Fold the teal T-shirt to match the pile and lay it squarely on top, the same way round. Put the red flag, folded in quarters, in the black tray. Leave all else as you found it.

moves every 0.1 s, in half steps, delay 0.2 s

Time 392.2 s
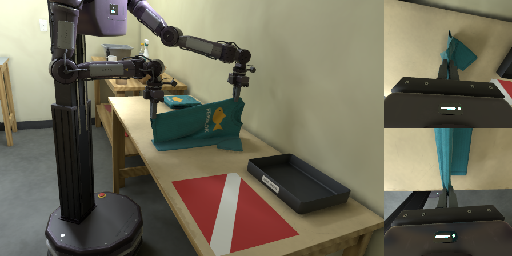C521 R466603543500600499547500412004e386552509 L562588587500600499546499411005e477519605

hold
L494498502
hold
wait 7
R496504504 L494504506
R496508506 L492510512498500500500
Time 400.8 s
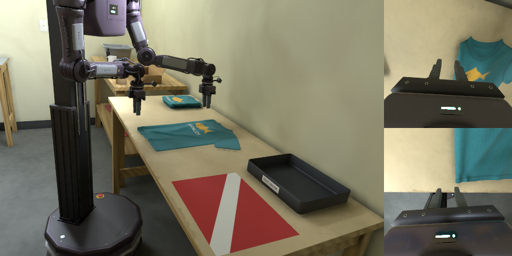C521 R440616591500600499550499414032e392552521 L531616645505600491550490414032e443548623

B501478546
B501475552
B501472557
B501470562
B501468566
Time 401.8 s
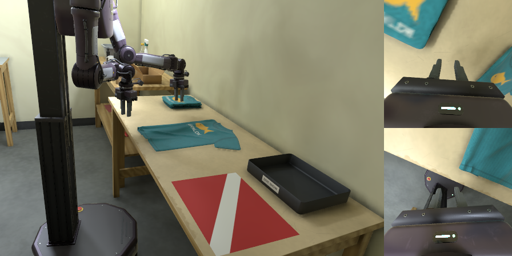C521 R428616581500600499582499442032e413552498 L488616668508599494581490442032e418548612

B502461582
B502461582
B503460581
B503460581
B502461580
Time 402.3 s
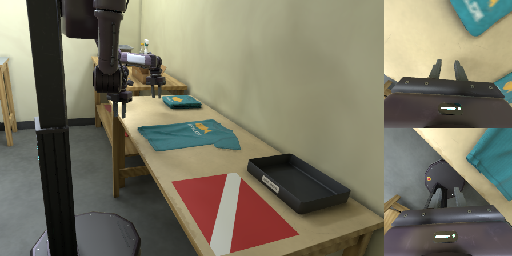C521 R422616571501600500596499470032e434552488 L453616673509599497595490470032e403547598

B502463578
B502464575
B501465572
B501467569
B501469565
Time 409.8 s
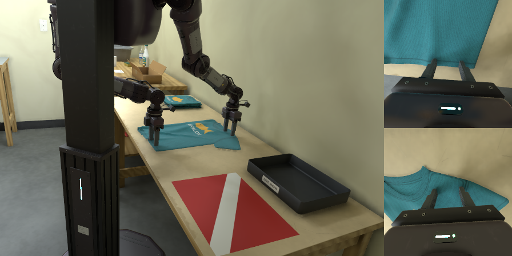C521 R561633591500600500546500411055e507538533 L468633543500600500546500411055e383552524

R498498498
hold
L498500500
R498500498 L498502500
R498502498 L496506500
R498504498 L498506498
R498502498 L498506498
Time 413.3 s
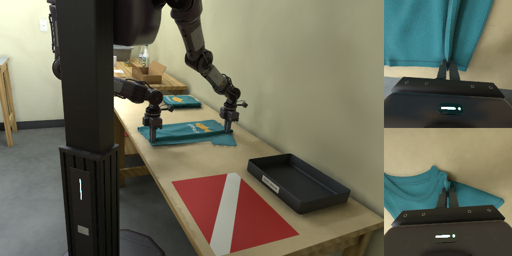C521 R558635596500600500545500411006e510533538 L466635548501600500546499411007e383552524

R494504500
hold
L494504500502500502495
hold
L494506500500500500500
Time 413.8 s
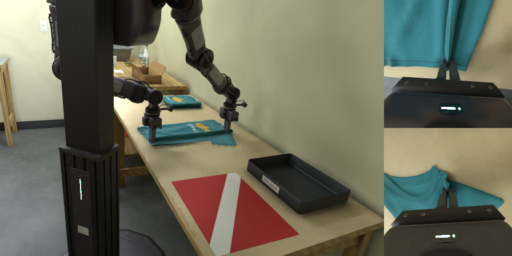C521 R558635596500600500546500411004e511533538 L465635549500600500546500411004e383552524

hold
hold
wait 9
Le508500490
L496504500e512498482
Le514498482
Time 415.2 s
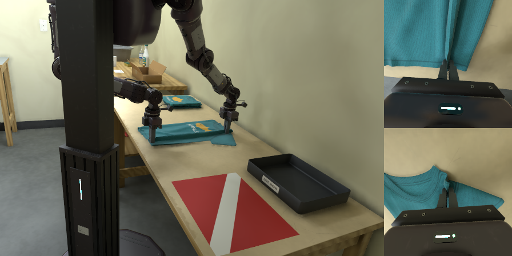C521 R558635596500600500546500411004e511533538 L465635549501600500546500411003e383552523

R494502500 L494504500e512498484
R492494504 L490498504e504500492
R492486510 L488490508
R490478514 L488482510
R488472516 L490478512
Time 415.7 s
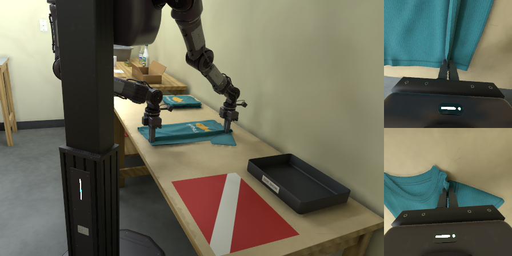C521 R558635597500600500546500411004e510533538 L465635549500600500546500411003e385552520

R486468516 L488476514
R486466518 L488474516
R486466522 L490472518
R486464524 L488470522500500502500
R484460526498500500500 L486470524
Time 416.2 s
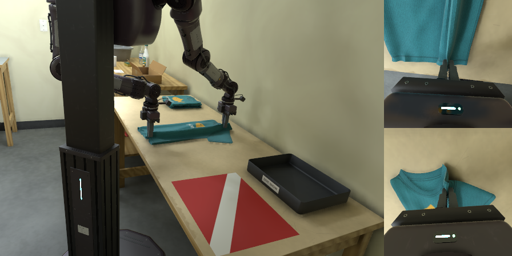C521 R555628602500600500546500411004e507533539 L462629553500600500546500411003e381552521

R482460526 L486468524
R482460526 L484468526
R483458528 L484468526
R481458528 L486468526
R481460528 L484468526
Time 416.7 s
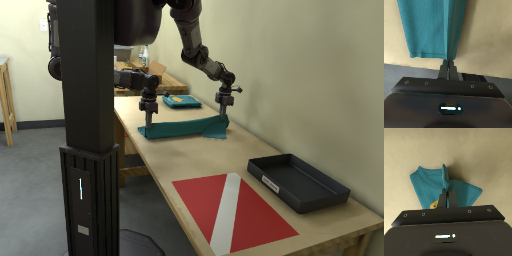C521 R551618610500600500546500411004e505530543 L459620560499600500546500411003e378552524

R481460530 L483468528
R481460530 L485468528
R481460530 L485470528
R481462528 L484472526
R482464526 L484472526
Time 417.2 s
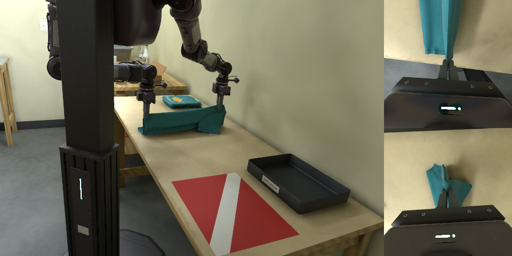C521 R547607619500600499546500411004e505525548 L455611568500600500546500411003e376552526

R484466524 L486472526
R486468524 L488474524
R486470522 L488478522
R486472520 L488480520
R486476518 L488482518
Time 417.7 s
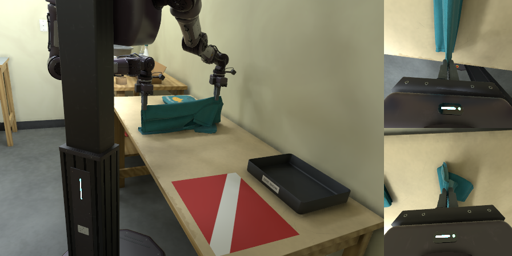C521 R542598627500600499546499411004e505519553 L451604575500600500546500411003e375552528

R498496496 L498498498
hold
L502502492
hold
hold
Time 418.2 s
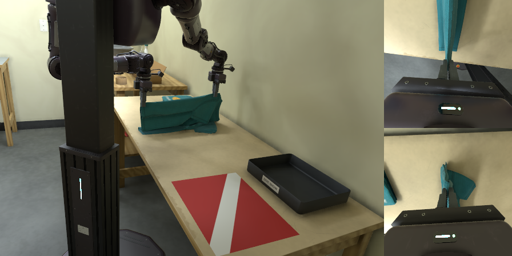C521 R541595630500600499546500411004e505516555 L450602578499600500546500411003e375552528

hold
hold
hold
hold
R498498494
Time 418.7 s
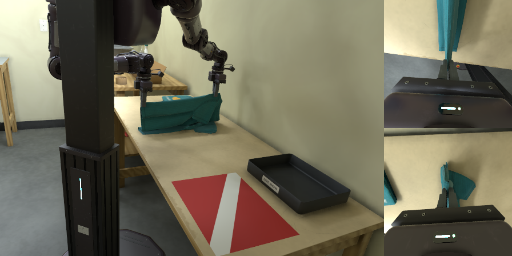C521 R541595630500600499546500411004e505516555 L450602578499600500546500411003e375552528

hold
hold
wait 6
R496490498
R494484498
R494480500
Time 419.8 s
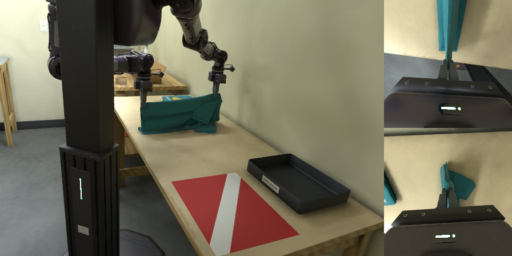C521 R541595630500600499546500411004e505516555 L450602578499600500546500411003e375552528

R492480500
R494476500
R494478500
R494480500
R496484498
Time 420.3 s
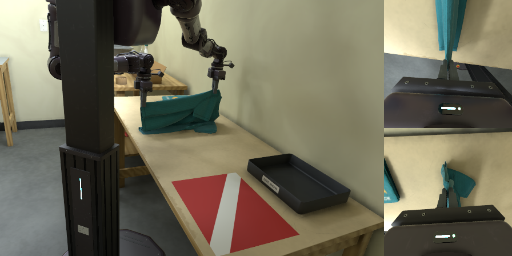C521 R539589631500600500546500411004e504515555 L450602578499600500546500411003e375552528

R496490496
R498494496
hold
R500496496502500498500
hold
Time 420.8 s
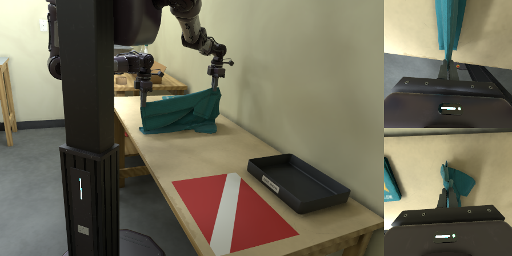C521 R539588632500600499546500411004e504515556 L450602578499600500546500411003e375552528

R498498496500500500500
hold
hold
hold
hold
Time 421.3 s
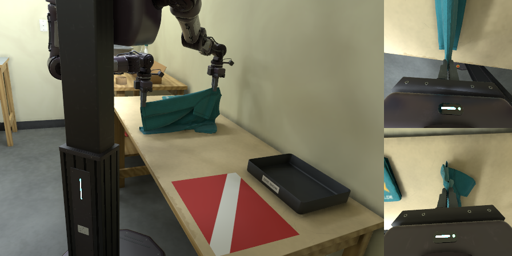C521 R539588632500600500546500411004e503515556 L450602578499600500546500411003e375552528

R498496492
R498496490
hold
hold
hold
hold
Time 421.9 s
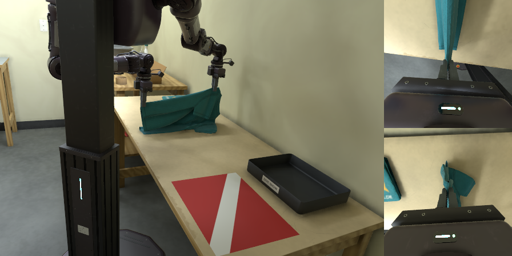C521 R539588631500600500546500411004e503516555 L450602578499600500546500411003e375552528

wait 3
R500502494 L500502498
R502508492 L500504496
R504512490 L500506496
R506514490 L502508496
R506518488 L504508496
R506518488 L504510494500500498500
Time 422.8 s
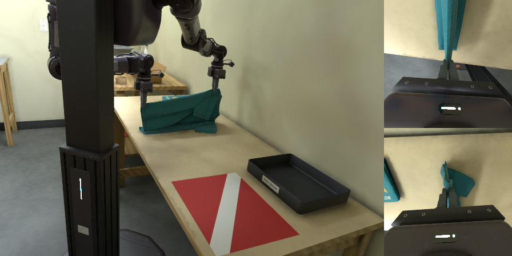C521 R540589630500600500546500411004e503516555 L450603578499600500546500411003e375552528

R506520486502500500500 L502512492
R506522484 L502512490
R506524482504500500500 L502512490502500500500
R506526482504500502500 L502514488
R506528480504500502500 L504516486502500502500
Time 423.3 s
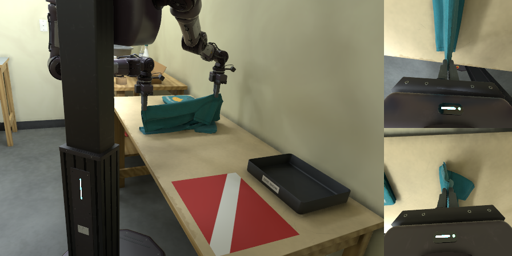C521 R542596628500600501546501411004e504519553 L451606576500600500546500411003e376552527

R508528478506500502500 L506518484502500502500
R508530478506500502500 L506520484
R508530476506500502500 L506520482504500500500
R508530476506500502500 L506520480
R508532476508500504500 L506520482506500502500
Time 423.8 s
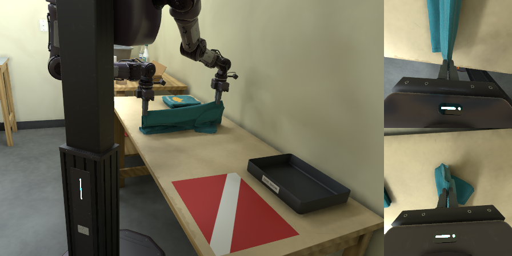C521 R545604623498600505546506411004e503525548 L453611573499600501546502411003e376552527

R508532476508500504500 L506522480506500504500
R508532476508500504500 L506524482508500504500
R510532476510500504500 L508524480508500502500
R510532474510500504500 L508524478508500502500
R510528474510500502500 L508524478508500504500
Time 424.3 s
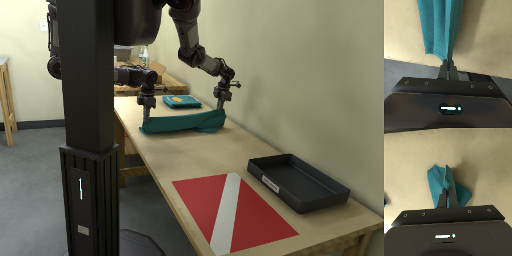C521 R548614617494599512545513412004e502531543 L455618568496600507546508411003e375552530

R510526474508500502500 L508522478506500504500
R510524474508500504500 L510518478506500502500
R510520474510500504500 L510516476508500504500
R511518472510500504500 L508516476510500504500
R511518472510500504500 L510514474508500504500
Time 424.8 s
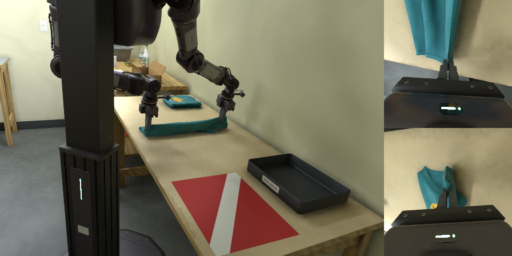C521 R551623610490597520545522413004e501535539 L458624562493599514545515412003e377552535

R510514474510500504500 L510512476506500502500
R508514474508500504500 L508512476506500502500
R508512476508500504500 L508512476508500504500
R508508478508500504500 L510508478508500504500
R508506480506500504500 L508506480
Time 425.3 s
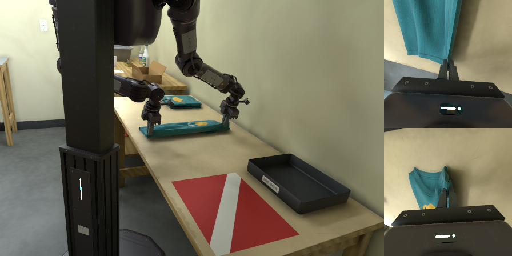C521 R555628603486595528544532416004e500538535 L461629556489597521545523414003e382552539

R508506480506500502500 L506506480504500502500
R504506482506500502500 L504506484
R502504486 L504504486504500502500
R502500492502500500500
hold
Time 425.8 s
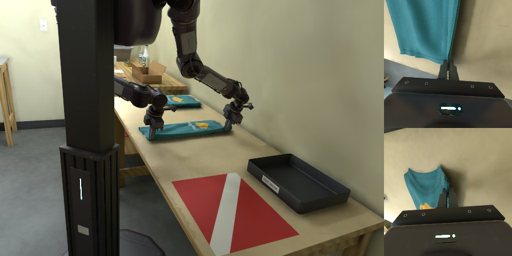C521 R558631598482592534542538418004e501539533 L464631551487596526544529415003e388552540

hold
hold
hold
hold
R496498502 L496500496
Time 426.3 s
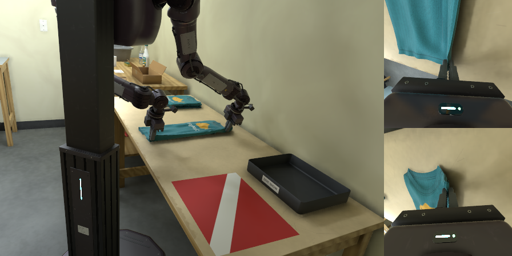C521 R558631597482592535542539418004e501540533 L465631550486595527544530415003e389552540

hold
R498496500
L498498498
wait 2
R498498494
R498498490 L500498500
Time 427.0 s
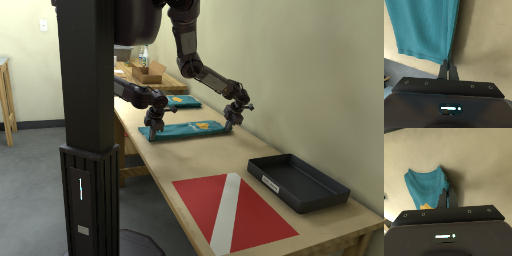C521 R558631598482592535542539418004e501539533 L465631549486595527544530415003e389552540

R498498488 L502498500
R498498490500500502528 L502498500502500498528
R498498492
L498500498500500500500
hold
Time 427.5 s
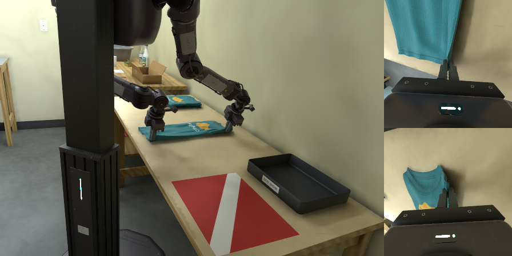C521 R558631596482592535542539418004e500540532 L465631549487595528544531415003e390551540

hold
hold
L498498500
hold
R498498498 L498498498
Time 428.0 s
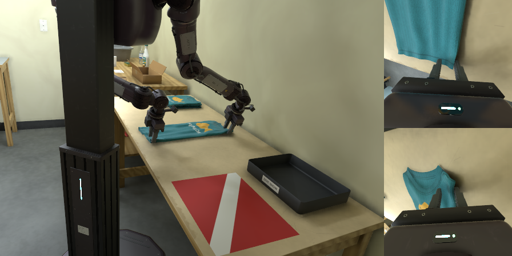C521 R558631595481592535542539418032e501540532 L465631549486595527544531415031e390552540

R504494486 L504496486498500498500
R513490470 L510494474494500496500
R515488462 L515492466492500496500
R515484462498500498500 L515490466492500496500
R513480470494500496500 L510488474490500496500
R508478480490500494500 L504484482488502494500
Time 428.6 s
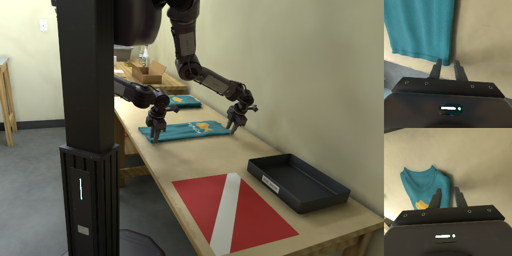C521 R561629589482592535542539418032e500541530 L468630544489597523544526414031e391552537

R504474488486500494500 L502480488488502494500
R502472488482500492500 L500478492488500494500
R504470488482500492500 L500474494486500492500
R502468488484500492500 L500470494486500494500
R502466490486500492500 L500470494490500494500
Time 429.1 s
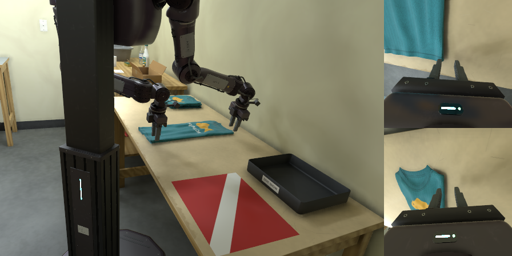C521 R564623585488597523544526414032e498544526 L470625540494599512545513412031e387552533

R502468492486500494500 L500470496490500494500
R500472496488500494500 L498472496490500496500
R498476496490500496500 L500476498492500496500
R498484498 L500486498
hold
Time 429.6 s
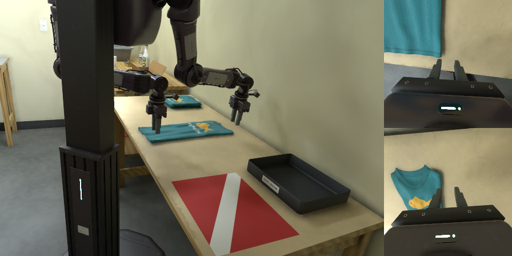C521 R565614583495599510545511412032e501546520 L471617539500600500545500411031e383553527

hold
hold
B500501497
B502505487
B504511474
B505516461
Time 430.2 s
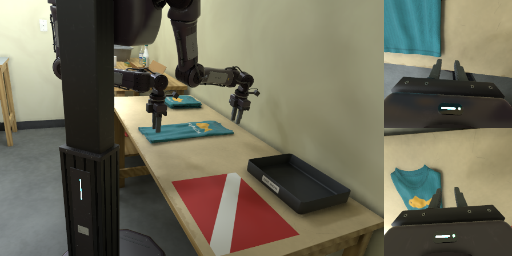C521 R566614582495599509545511411032e501546519 L471616539500600500545500410031e383553528

B506520450
R496496498500500498500 B508524441
B510527434
B511528429
R498500500 B511528428
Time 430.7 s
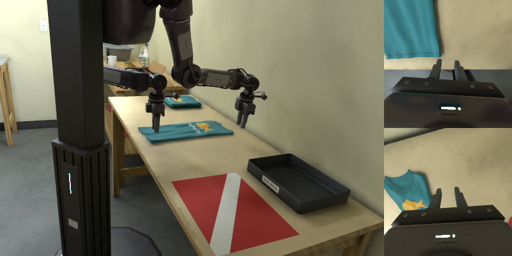C521 R570614566497599510530510405032e497546514 L470616538500600500530500405031e381553541

B510528429
B509526433
B509524438
B507521447
B505517458
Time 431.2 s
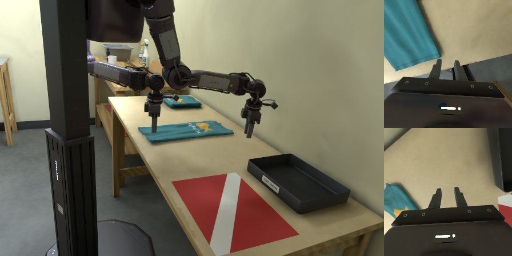C521 R572614534500599510501510401032e487546506 L468616537500600500501500400031e385553568

B504512471
B503506484
hold
hold
hold
